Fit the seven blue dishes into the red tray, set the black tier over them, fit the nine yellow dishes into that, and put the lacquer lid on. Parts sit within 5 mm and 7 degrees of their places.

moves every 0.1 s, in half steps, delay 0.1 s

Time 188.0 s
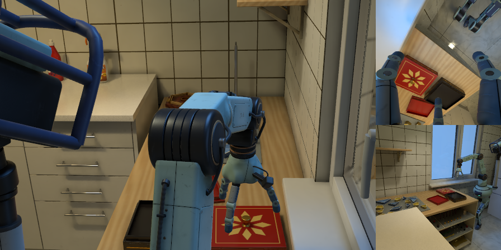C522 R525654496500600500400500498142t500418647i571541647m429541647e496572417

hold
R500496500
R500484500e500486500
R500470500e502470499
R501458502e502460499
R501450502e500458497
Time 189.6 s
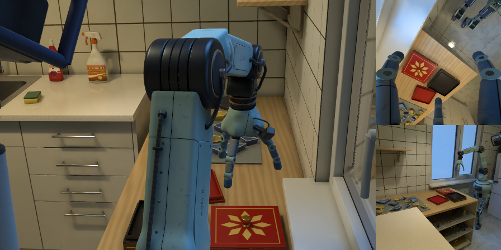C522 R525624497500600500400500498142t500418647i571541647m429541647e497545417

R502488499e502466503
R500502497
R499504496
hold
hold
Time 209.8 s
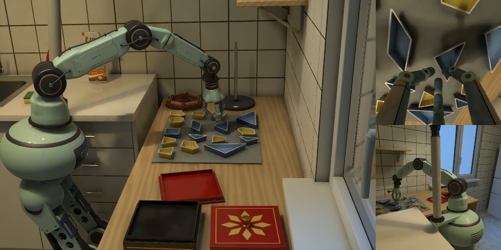C522 R523696747510599508595493468017t500483646i514508647m486509647e446593712

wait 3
R500500500
hold
hold
R500502500
R500506500
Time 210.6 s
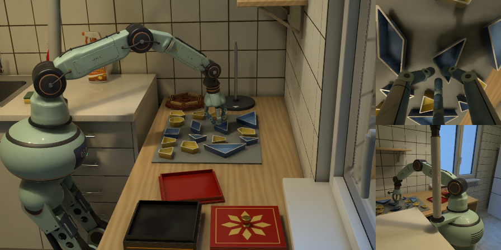C522 R524698746511599509593493464017t500483646i514508647m486509647e446595712

R500510503
R500512503
R498512501
R500510500
R500510500
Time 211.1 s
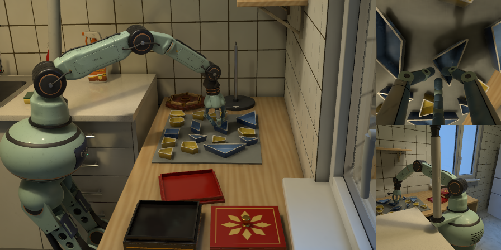C522 R524701747511599509593493464017t500483646i514508647m486509647e447596713

R500512500
R500512500
R500510500
R500510500t500505500i495497500m504497500
R500512500
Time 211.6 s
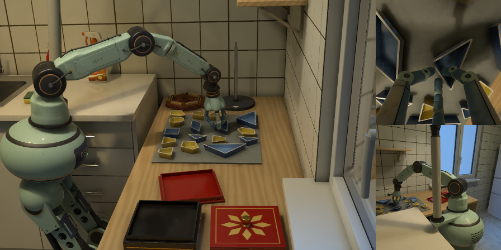C522 R524704747511599509593493464017t500483646i514508647m486509647e447598713

R500510500t500505500i495497500m505497500
Rt500505500i495497500m505497500
Rt500505500i500500499m505497500
Rt500499500m506497499
Rt500504498i493496497m506497497
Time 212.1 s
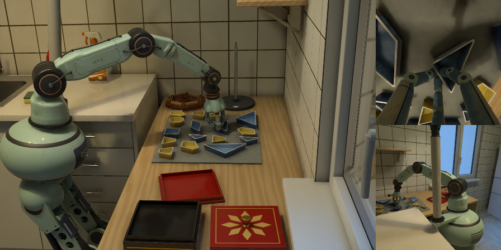C522 R524706747511599509593493464005t500490647i510506648m491505648e448599713

Rt500512493i481489489m516492489
Rt500521488i472484480m524487480
R500496500t500522486i470483476m527486477
R500490500
R500476500
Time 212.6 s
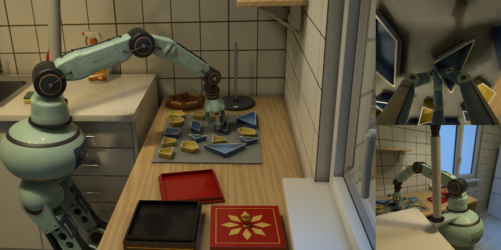C522 R524705747511599509593493464000t500493645i508505647m494502646e448599713

R500458500t500520487
R498448494
R495448484500498500500
R489460460500492500500
R479480428500486500500
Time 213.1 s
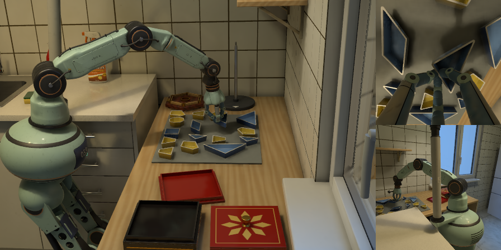C522 R523695745511599509593492464000t500493645i508505647m494502646e445591711

R471492398500480503500
R465496377500476503500
R461498365498474501500
R460500364498472501500
R462500363498472501500
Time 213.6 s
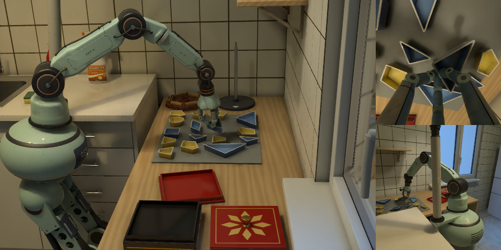C522 R515692717509599511598493483000t500493645i508505646m494502646e442577696

R462500363498474501500
R461498365497474502500
R462498363497472502500
R462500363498472501500
R460500364500474503500
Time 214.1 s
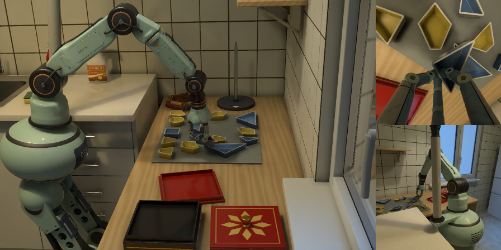C522 R504692680506599511599493509000t500493645i508505646m494502646e438570677

R461500365498474501500
R461500365500472500500
R463500364500472500500
R462500363498472501500
R462500363498474501500
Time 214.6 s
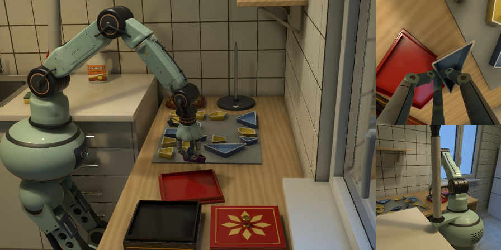C522 R493692643503599513594493534000t500493645i508505646m494502646e434569658

R461500365500474500500
R462502370500474500500
R466506382500476500500
R474516408500482500500
R485532441498488501500
